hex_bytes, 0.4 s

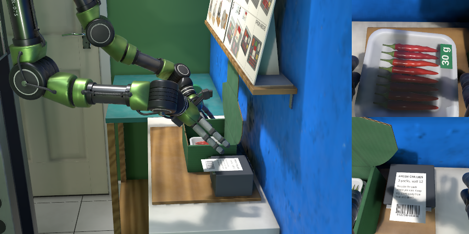R 111 534 1160, 71 69 15, 20 0 -98, 126, tips 0 -75 146, 12 74 147, -12 74 147. L 133 689 1576, 57 82 -2, -4 0 -100, 126, tips 0 75 146, 12 -74 147, -12 -73 147. Base. Camera 724, 0 38 92, 100 0 0

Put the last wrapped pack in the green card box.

8008008008008008000008008008008008008008008008008008008008008008001348007C980280083C803800835803800800800
